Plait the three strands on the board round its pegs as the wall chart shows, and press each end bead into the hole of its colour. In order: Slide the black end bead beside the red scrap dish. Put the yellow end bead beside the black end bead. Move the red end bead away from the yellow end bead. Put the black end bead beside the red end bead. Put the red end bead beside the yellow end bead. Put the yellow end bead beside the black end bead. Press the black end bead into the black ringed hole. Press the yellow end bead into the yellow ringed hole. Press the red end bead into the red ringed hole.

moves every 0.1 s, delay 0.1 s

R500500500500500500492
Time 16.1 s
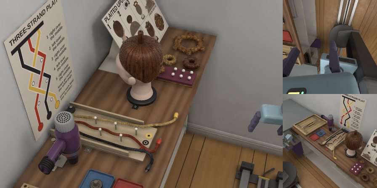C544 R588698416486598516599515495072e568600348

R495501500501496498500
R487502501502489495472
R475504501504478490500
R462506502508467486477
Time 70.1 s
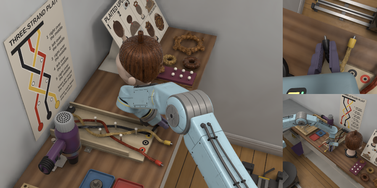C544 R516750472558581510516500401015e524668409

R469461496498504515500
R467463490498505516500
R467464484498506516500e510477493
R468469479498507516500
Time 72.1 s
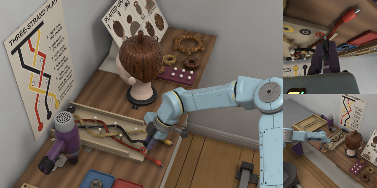C544 R500750448452586480539500408015e582669416

R496498519491483515500
R495499514492487511500
R497499508495492506500
hold
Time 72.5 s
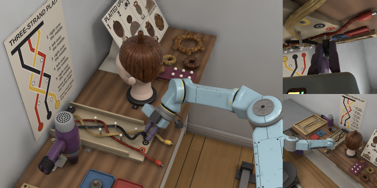C544 R498749456442569456561500420015e579689420

hold
hold
R500505501
R501509502
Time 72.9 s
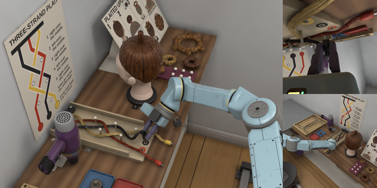C544 R498749456442567454562500422015e577690420

R501510502
R501509502
R501509501
R500508501
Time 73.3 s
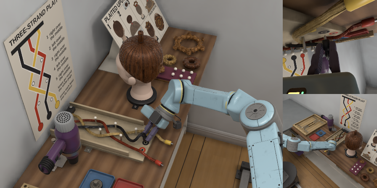C544 R499752457442567454562500422015e577693421

R500507500
R500508500
R500509500
R500508500
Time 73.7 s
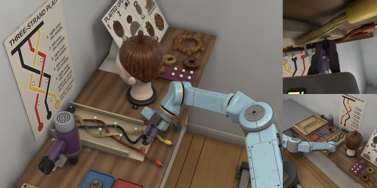C544 R499755457442567454562500422015e576694421

R499506500
hold
hold
R500502499500500499510
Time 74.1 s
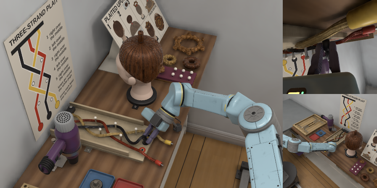C544 R499756457442567454562500422015e576695421

R500500499500500499505
R500498499
R501497500
R504496504
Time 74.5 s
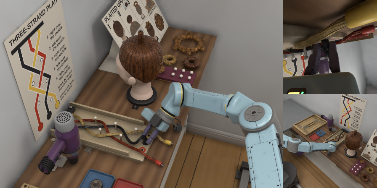C544 R499756457442567454562500422020e576695421

R509493507501501499500
R513489509505506495500e513485498
R516488510510511489505
R513492505514516483500
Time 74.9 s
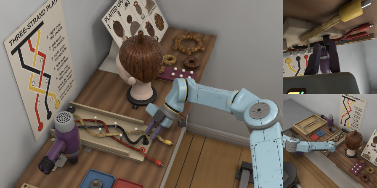C544 R503752460444573461557501418020e579691420

R508497500516519478507
R506499498515521475500
R506500498512521474500
R506501498510523471500
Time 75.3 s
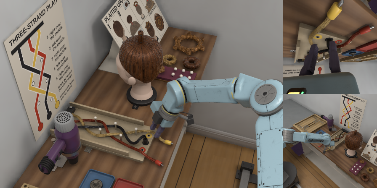C544 R507751460466594492532503405027e579668416

R507500497508524469500e435463485
R507500498504524467500e431482487
R508501498500525465500e430502491
R507502498497524466500
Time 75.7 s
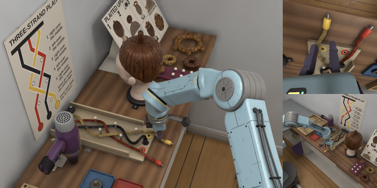C544 R510751459512599503498504400027e553652410

R507502497493523468500
R505502497491521472500e442540496
R502502497492516478500e451539494
R499501497494511485500
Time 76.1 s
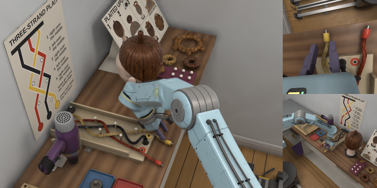C544 R513752458551584483466501406027e527664409

R500501498496506492500
R500501499
hold
R500500499499500500500
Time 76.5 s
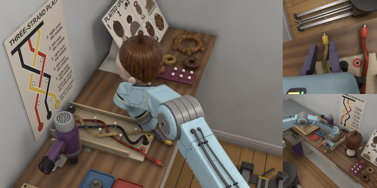C544 R513752457557578475459501409027e519673409

hold
hold
R501505500
R503510500500501500500
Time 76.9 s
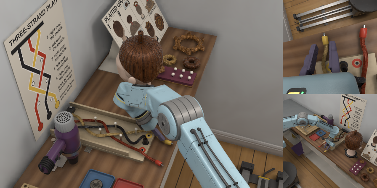C544 R513752457557578474459500409027e519673409

R505514499
R506515499500501500500
R505514499
R503510499
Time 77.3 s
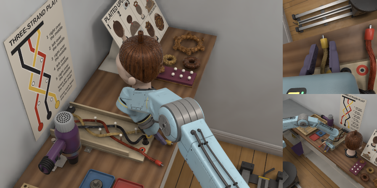C544 R516758457557578473457500410027e520676410

R502506499
R501502500500500500482
R501500502
R501500503
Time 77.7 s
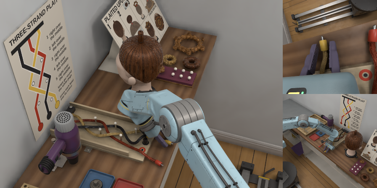C544 R516760457557578473458500409021e520678410

R501500502
hold
hold
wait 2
R500494502501499501500
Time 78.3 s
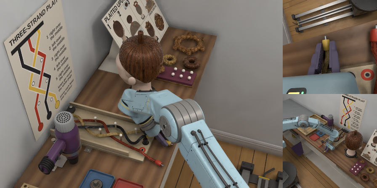C544 R517760458557578473457500409014e520678410

R500488505502498504500
R500485512505495513500
R500486519508493522500
R497488517509494527500
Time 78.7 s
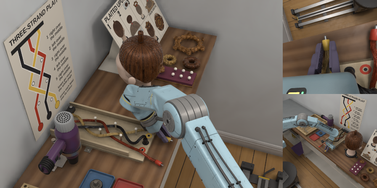C544 R517756460551584479462500408014e524671410

R492490512510495530500
R489492508510497530500
R487492506509498531500
R485494503509499531500
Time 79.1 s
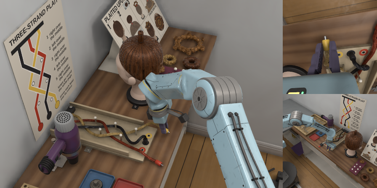C544 R514752466513599496469500405014e543657411

R484495501509499531500
R483497499509499531500
R483499497508499532500
R483500496508500532500
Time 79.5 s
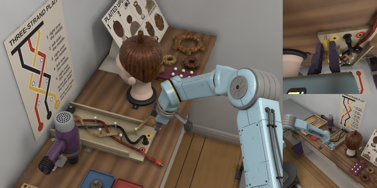C544 R507750467469595510471500404014e565653411

R485501496508500530500
R489501496507500525500
R493501497505500520500
R497501498502500511500
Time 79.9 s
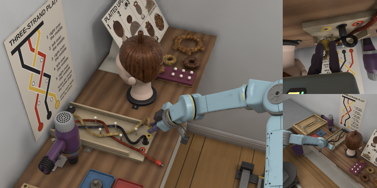C544 R501750466433572520472501404014e589668414

hold
hold
hold
hold
hold
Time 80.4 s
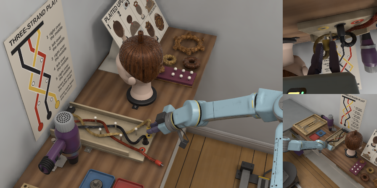C544 R501750465427564521472500404014e595675414

R499503500
R499506501
R500507501
R500507500
R500507500
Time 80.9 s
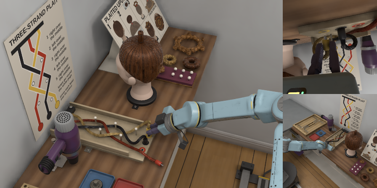C544 R500752465427565521472500404014e595677414

R500506500
R500506500
R500508500500500500500
R500508500
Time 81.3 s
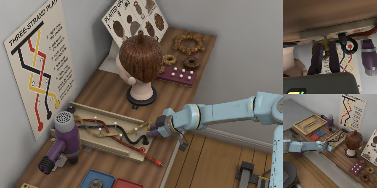C544 R501754465426564522472500404015e595679415

R499508500
R499506500
hold
hold
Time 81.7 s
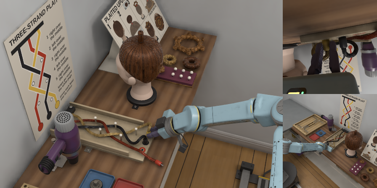C544 R501756465426564522472500404015e595681415

R499502500499500500510
R499500499499500500505
R499498500500500499500
R501497499
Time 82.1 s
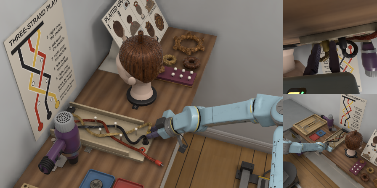C544 R500756465426564521472500404020e595681415

R506496498
R511493496499500499500
R514490490497501491500
R514491485495503482503e468439491
